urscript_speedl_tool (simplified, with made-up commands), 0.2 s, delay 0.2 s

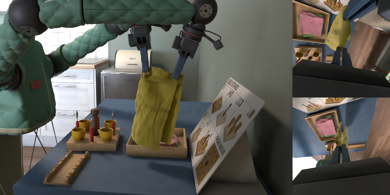R 96 121 878, -31 94 12, -9 10 -99, 7. L 0 103 893, 12 95 -30, -8 -29 -95, 8. Base. Camera 419, 0 22 98, 100 -2 0

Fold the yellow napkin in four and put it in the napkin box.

right: speedl(in_tool([-0.003, -0.076, -0.008, 0.01, -0.07, 0.01]), a=5)
right: rq_move(245)
left: speedl(in_tool([0.011, -0.060, -0.049, 0.00, 0.00, 0.00]), a=5)
left: rq_move(239)
set_base([0.000, 0.000, 0.00])
